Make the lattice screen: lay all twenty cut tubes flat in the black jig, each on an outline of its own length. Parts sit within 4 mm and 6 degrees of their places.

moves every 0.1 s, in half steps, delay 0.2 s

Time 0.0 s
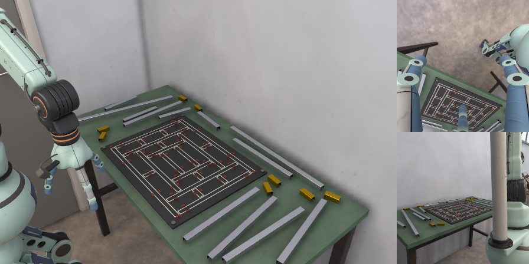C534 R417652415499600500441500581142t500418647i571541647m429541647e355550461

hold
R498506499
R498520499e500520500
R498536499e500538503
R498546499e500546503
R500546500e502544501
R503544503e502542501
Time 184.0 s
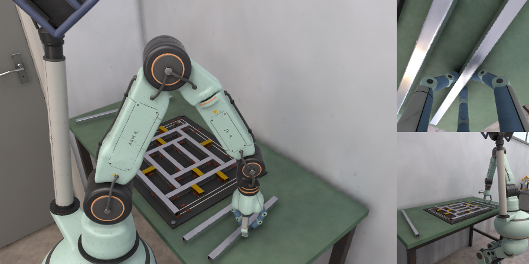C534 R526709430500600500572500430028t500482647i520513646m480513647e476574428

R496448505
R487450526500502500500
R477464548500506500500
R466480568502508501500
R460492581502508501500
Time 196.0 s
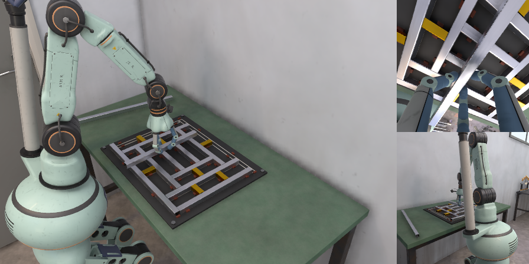C534 R454695517501600500564500423028t500482648i520513647m480513647e399566501

B500521500
B500519500
B500516500
B500513500
B500510500
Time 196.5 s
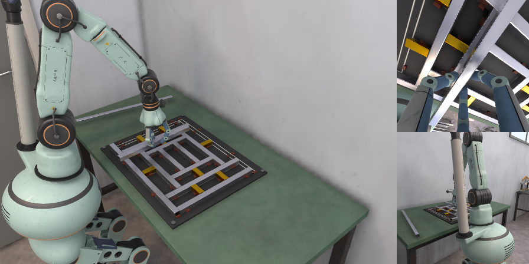C534 R448695526501600500564500423028t500482648i520513647m480513647e392566510

B500507499
B500504499
hold
hold
R498500509
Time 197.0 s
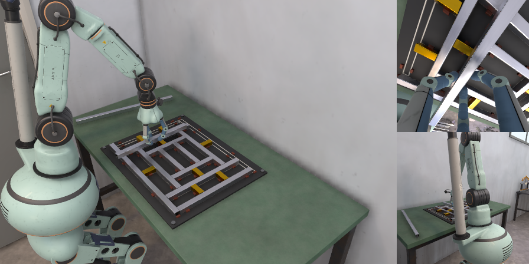C534 R446695529501600500564500423028t500482648i520513647m480513647e390566513

R494502521
R487504538500502500500
R483504556
R481506572502502501500
R475510585502504501500
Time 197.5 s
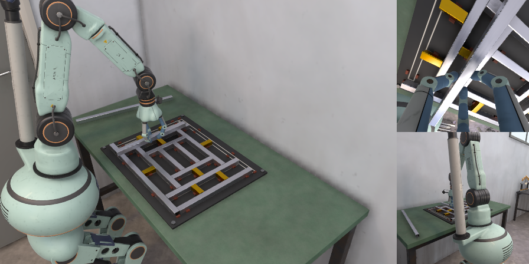C534 R443696537501600500563499423028t500482648i520513647m480513647e391567514

R475510585
R476510578502502501500
R481510565502504501500
R485510550
R489508532
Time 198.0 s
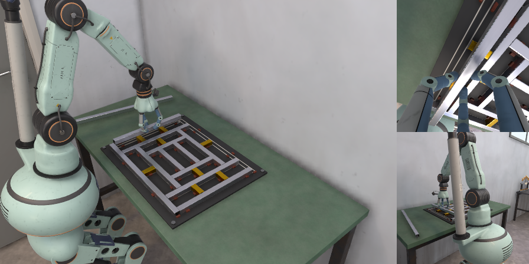C534 R437699558500600499561499421028t500482648i520513647m480513647e395569521

R495508516
R498504506
hold
R500500500
hold
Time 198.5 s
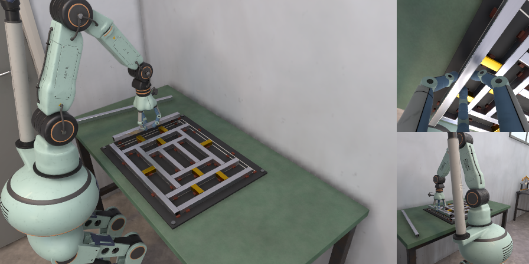C534 R436700563500600500561500421028t500482648i520513647m480513647e396570523

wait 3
R501500498501500498500
R503502497504498498500
R503506497
R501510498
R500514497
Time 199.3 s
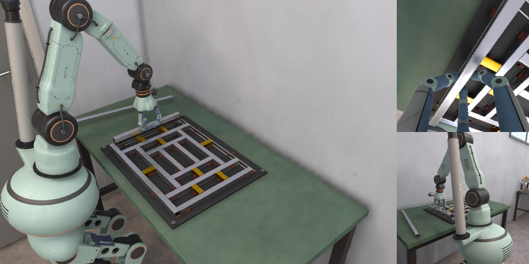C534 R436701562501600502561501421028t500482648i520513647m480513647e397570523

R501512496
R501510496
R500508497
R498508499
R500508500
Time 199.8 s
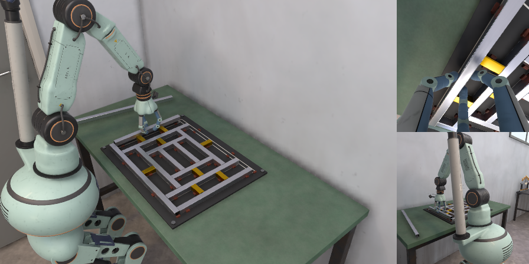C534 R436705561501600502561501421028t500482648i520513647m480513647e398571524

R500510500
R500510500
hold
hold
hold
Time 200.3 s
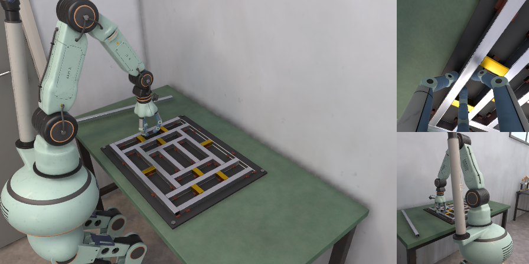C534 R436707561501600502561501421028t500482648i520513647m480513647e400572526

R500500500t500502499i499496499m501496499
Rt500499500i499500500m501500500
Rt500498500i502501500m498501500
R500498500t500497500i504502500m496502500
R500490500t500488499i510505500m490505500
R499480502i509504500m491504500
R491470511500502500500t500494499i503501500m496501500
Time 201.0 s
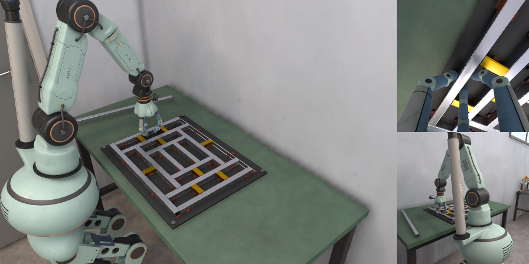C534 R436707561501600502561501421034t500478648i522515647m478514647e399572525

R483466525i499498499m502498500
R471474549499506502500t500501499
R458488569499508502500
R450496581499508502500i499499500
R449498582500508500500
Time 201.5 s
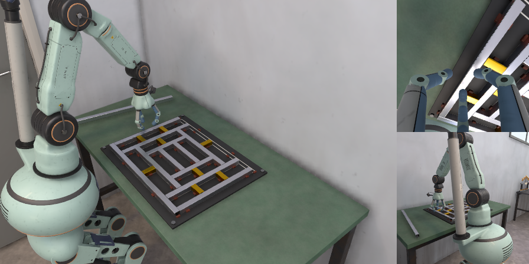C534 R431699569501600501559501419045t500469647i527516647m474515647e395570525

R448500584502510501500
R448500584500510503500
R448500584500508503500
R448500584502508501500
R449502579500508500500
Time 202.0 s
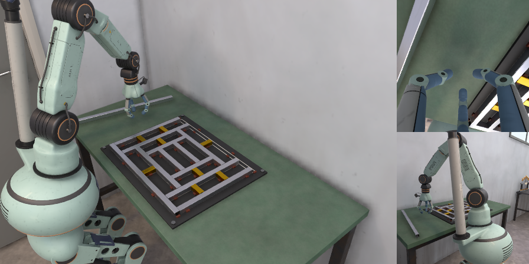C534 R417699592500600500552500414044t500470646i526515647m474515647e394574537

R454506573500508500500
R462510559502506501500
R471512546502506501500
R482514529
R493512515
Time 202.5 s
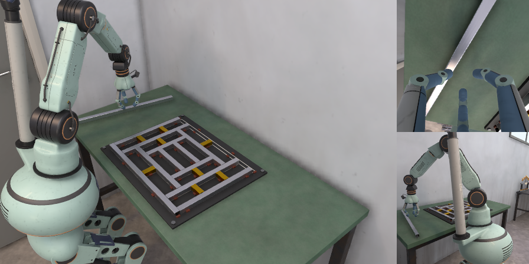C534 R404701612500600500546499411044t500470646i526515647m474515647e392580549

R499508504
R500502500
hold
hold
R500500500
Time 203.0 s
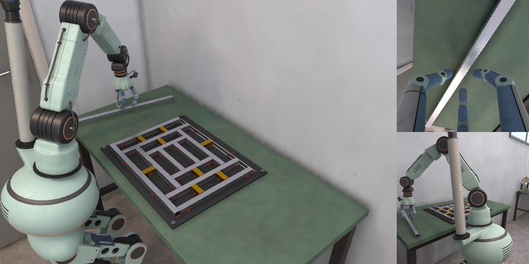C534 R403703615500600500545500411044t500470646i526515647m474515647e392581551

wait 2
R500514500
R500528500
R500532500
R500524500
R498512499
hold
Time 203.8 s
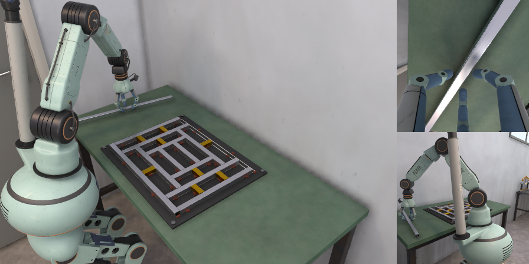C534 R403708615500600500545500411044t500470646i526515647m474515647e393584554

R500500500
hold
Rt500504501i496498500m504498500
hold
Rt500504501i496498500m504497500
Rt500505501i496498500m503498500
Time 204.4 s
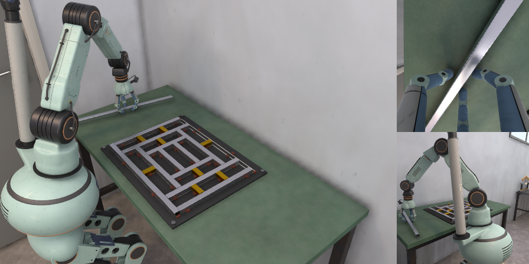C534 R403709615500600500545500411039t500472647i524514647m477514647e393584554

Rt500505500
Rt500506500
Rt500507499m501499500
Rt500507499
Rt500509498i499499500m502498500
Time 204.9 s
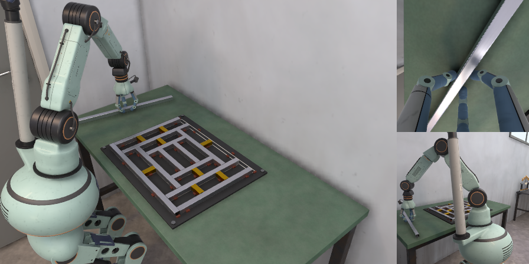C534 R402709615500600500545500411030t500479648i520512647m479512647e393584554

Rt500510497i499497500m503496499
Rt500512495i499495499m503495498
Rt500513494i499493498m503493498
Rm503492498
Ri498492497m503492497
R500488500
R500474500
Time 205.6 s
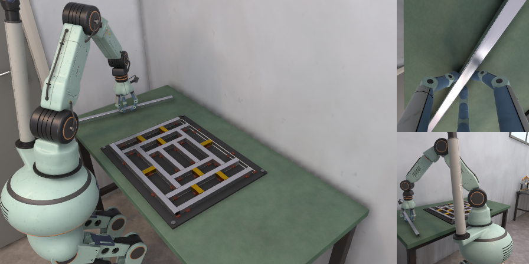C534 R403709615500600500545500411028t500482648i520513647m480513647e393584554

R504454498500502500500
R512440492500504500500
R534446474499514502500
R561464457499524502500
R578482445500530500500
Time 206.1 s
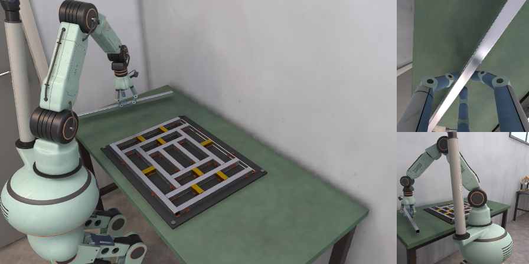C534 R405699613500600500542500409028t500482648i520513646m480513647e393579546

R586492438500532500500
R587498437500534500500
R589500438498534499500
R586500438498534499500
R589498438498536499500
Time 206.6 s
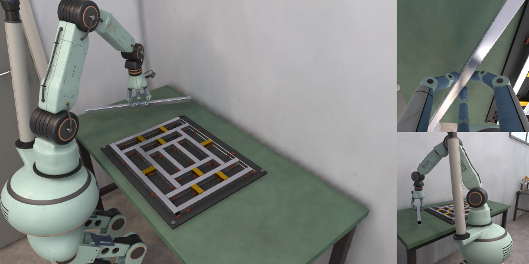C534 R427695597499600500514501401028t500482648i520513646m480513647e398576537

R589498438498534499500
R586500438498534499500
R587500437500534497500
R586498438500534497500
R586498438498534499500
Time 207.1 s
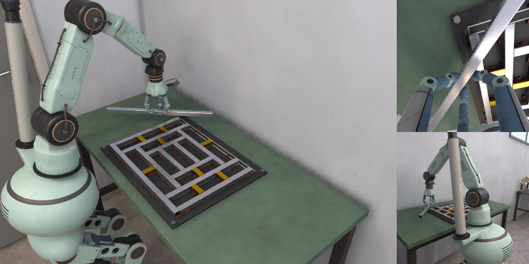C534 R451696580499600500480500402028t500482648i520513646m480513647e406577532

R589498438498534499500
R587498440500532500500
R585498440500532500500
R586500438498534499500
R586500438498534499500
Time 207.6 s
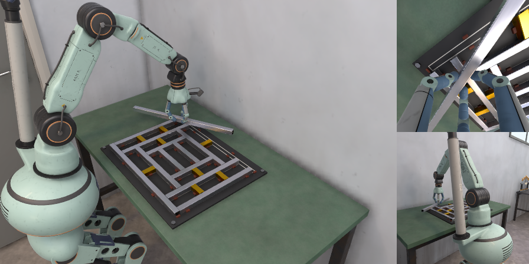C534 R475696563499600500450500413028t500482648i520513646m480513647e416581528

R583500441500532497500
R579504443500532497500
R567512452498526499500
R552516465498520499500
R530518478498512499500
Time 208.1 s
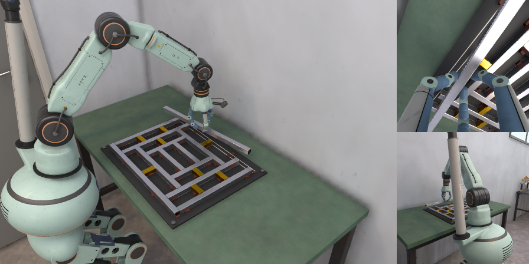C534 R498697546499600500426500433028t500482648i520513646m480513647e429589524

R514516489500506500500
R505508497
hold
R499498502500500497500
hold
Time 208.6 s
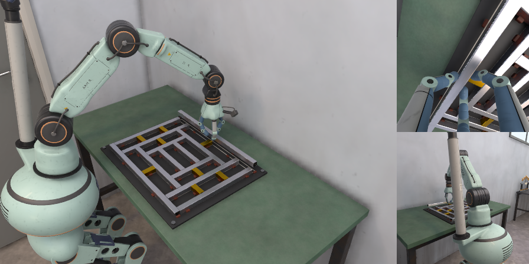C534 R504701542499600500420499440028t500482648i520513646m480513647e433592523

hold
hold
hold
R498500499503500497500
R500502497503502493500
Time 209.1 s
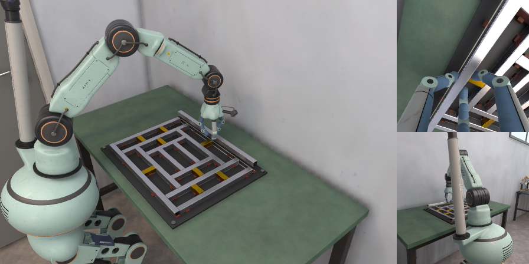C534 R504701542500600500420500440028t500482648i520513646m480513647e432592523

R500506497
R500512500
R498516499
R497518497
R498514499
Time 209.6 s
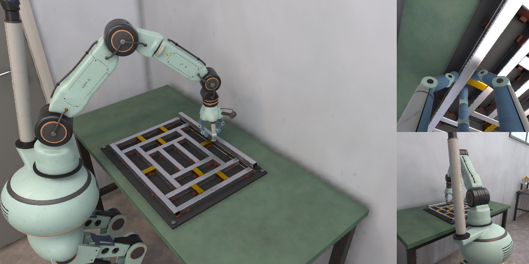C534 R504703542503600501420504440028t500482648i520513646m480513647e432591523

R500512500
R500510500
R498508499
R500504500
hold
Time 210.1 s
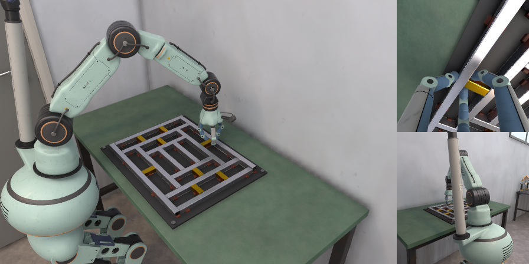C534 R504707542503600501420504440028t500482648i520513646m480513646e433593523

R500500500
hold
R500500500t500502499i498495498m502495498
Rt500501500i499498500m501498500
Rt500499500i501501500m499501500
Rt500498499i503502500m497502500
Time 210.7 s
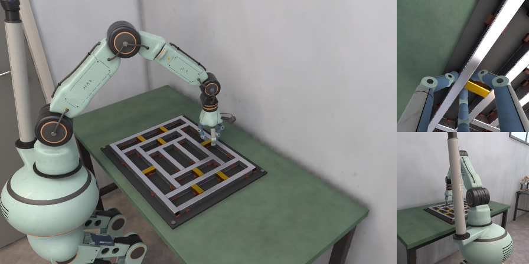C534 R504708542503600501420504440028t500481648i520513646m480513646e433593523

Rt500496499i505502500m495502500
Rt500480498i516508500m484507500
Rt500472499i524512500m476512500
Rt500478499i517509500m483508500
Rt500490500i507503500m493503500
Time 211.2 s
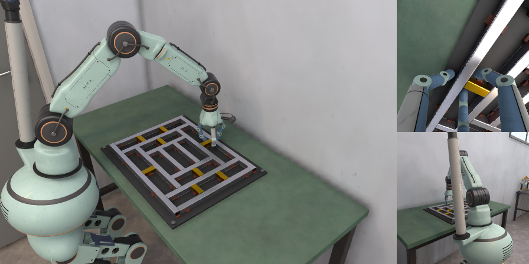C534 R504707542504600501420504440063t500462647i534521647m466521647e433593523

Rt500498500m499500500
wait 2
R500498500
R500488500
R500474500
R497450500
R491428498
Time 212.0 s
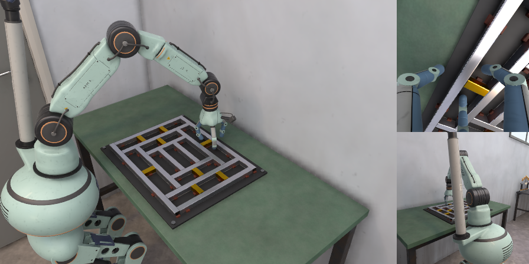C534 R504705542504600501420504440080t500452647i542524647m458524647e432591523

R478414492
R462412487499500502500
R445414482499500504500
R435420478
R431430477499500504500
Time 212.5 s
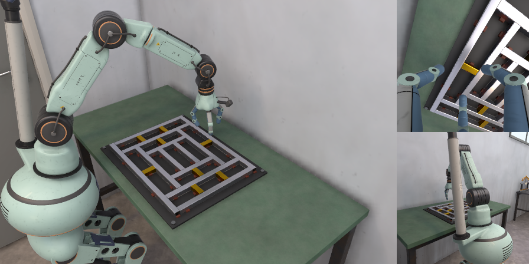C534 R497684540503600501420503440080t500452647i542524647m458524647e418579519

R428438478
R437450480497500503500
R450464483497500503500
R463476488499500504500
R479486494
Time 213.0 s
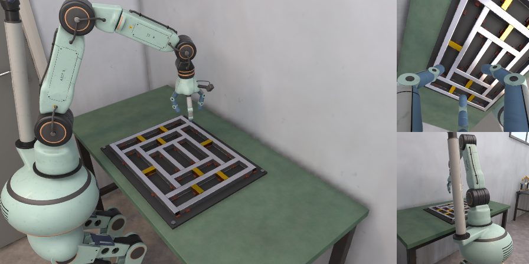C534 R479667534502600500420501440080t500452647i542524647m458524647e399569514

R490494497
hold
hold
hold
hold
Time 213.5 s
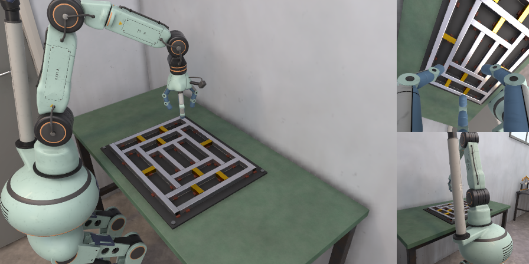C534 R475664532500600500420500440080t500452647i542524647m458524647e397568514

hold
hold
hold
hold
hold
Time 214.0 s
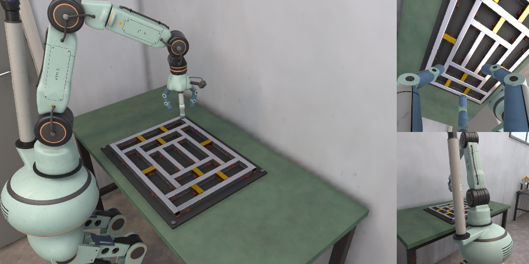C534 R475664532500600500420500440080t500452647i542524647m458524647e397568514

hold
hold
hold
hold
hold
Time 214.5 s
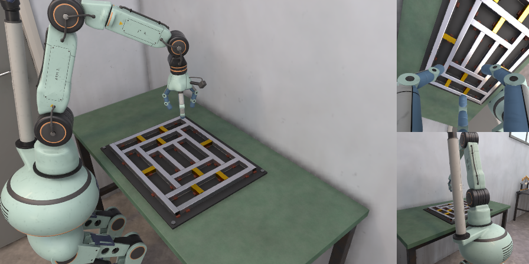C534 R475664532500600500420500440080t500452647i542524647m458524647e397568514

done
